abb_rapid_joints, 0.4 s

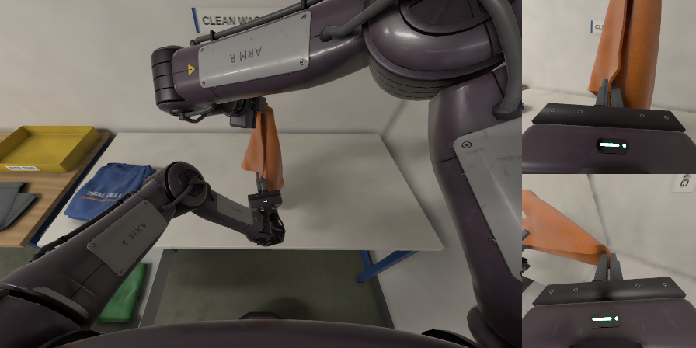R joints 129 -16 -123 75 -84 -4 103, 620 -4 1347, 72 -43 -55, 56 -12 82, 4. L joints 73 -10 -148 67 0 -105 145, 590 5 1088, 95 19 26, 20 -98 0, 3. Torso joints 937. Base. Head 0 50. Camera 135 0 1644, 64 0 -77, 0 -100 0
T_ROB_R: MoveAbsJ [128.9,-15.9,-123.4,75.1,-83.5,-3.8,103.1], vmax, fine, tool0;
T_ROB_R: g_MoveTo 4.0;
T_ROB_L: MoveAbsJ [73.0,-10.0,-147.7,66.8,-0.5,-105.3,145.3], vmax, fine, tool0;
T_ROB_L: g_MoveTo 3.0;
Set_torso [937.3];
Set_base [0.0,0.0,0.0];
Set_head [-0.1,49.9];

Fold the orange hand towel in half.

T_ROB_R: MoveAbsJ [128.9,-15.9,-123.3,75.0,-83.6,-3.8,103.1], vmax, fine, tool0;
T_ROB_R: g_MoveTo 0.0;
T_ROB_L: g_MoveTo 0.2;
Set_base [-0.1,0.0,0.0];
